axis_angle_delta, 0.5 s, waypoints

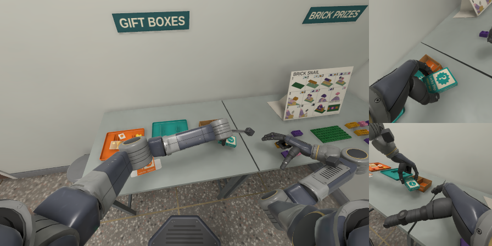R 419 -400 107, 7 57 -82, 89 33 31, 96, tips 86 -23 92, 18 104 124, 4 107 125, -9 38 59, -21 38 54. L 505 -202 84, -2 -17 -99, -98 21 -2, 53, tips 15 -11 124, 24 -79 126, 7 -79 125, -10 -43 56, -22 -41 51. Base. Head 0 49. Camera 113 -2 648, 66 0 -75, 0 -100 0

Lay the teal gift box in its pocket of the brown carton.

right position: -0.7 -1.5 1.5; rotation: 0.97 0.12 0.23 0.2; thumb: 0.0 0.0 0.0; index: 0.0 0.0 0.0; middle: 0.0 0.0 0.0; ring: 0.0 0.0 0.0; little: 0.0 0.0 0.0
left position: 4.7 3.1 4.5; rotation: 0.39 -0.19 -0.90 32.8; gripper: 3.8; thumb: 0.0 -1.3 -0.1; index: 0.0 0.4 0.0; middle: -0.1 0.8 -0.1; ring: 0.0 0.0 0.1; little: 0.0 0.0 0.0
base: 0.0 0.0 0.0
head: 0.1 0.0
